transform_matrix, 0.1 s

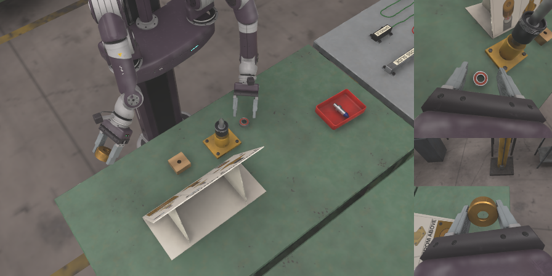R 335 -468 241, 9 -73 -67, -99 -13 1, 58. L 438 75 65, 51 -56 -65, -74 -67 -1, 66. Base. Camera 1102 -610 1379, -44 32 -84, 65 76 -5
right matrix: 0.093 -0.991 0.095 0.335 -0.665 -0.133 -0.734 -0.468 0.741 0.006 -0.672 0.241; gripper: 0.058
left matrix: 0.431 -0.745 0.510 0.438 -0.491 -0.667 -0.560 0.075 0.757 -0.009 -0.653 0.065; gripper: 0.066
base: 0.000 0.000 0.000

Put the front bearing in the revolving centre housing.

right matrix: 0.094 -0.991 0.095 0.335 -0.665 -0.133 -0.734 -0.468 0.741 0.006 -0.672 0.242; gripper: 0.048
left matrix: 0.431 -0.744 0.510 0.438 -0.491 -0.668 -0.560 0.075 0.757 -0.009 -0.653 0.062
